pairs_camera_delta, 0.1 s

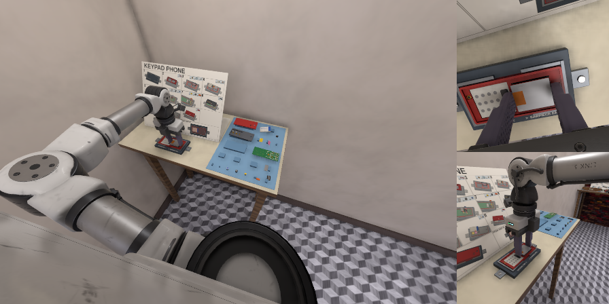R -242 -48 697, 0 64 77, 94 26 -22, 44. Camera 531, 0 -64 -77

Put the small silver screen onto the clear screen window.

position x=+1 y=+1 z=+1 rotation rx=+0.3 ry=+0.0 rz=+0.0 grip=-2
